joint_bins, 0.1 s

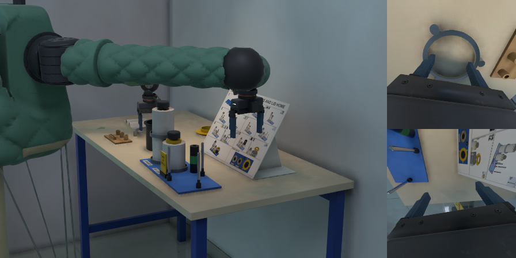R joints 94 65 -103 113 -92 80 -38, 702 -375 182, 0 0 -100, 100 -7 0, 110. L joints 81 53 -101 90 84 -72 -71, 824 388 34, -1 1 -100, -95 32 1, 76. Torso joints 678. Base. Camera -720 -1828 697, 61 75 -24, 78 -63 0

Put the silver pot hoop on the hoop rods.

128 128 128 128 128 128 128 254 127 128 128 128 128 130 127 230 128 128 128 128
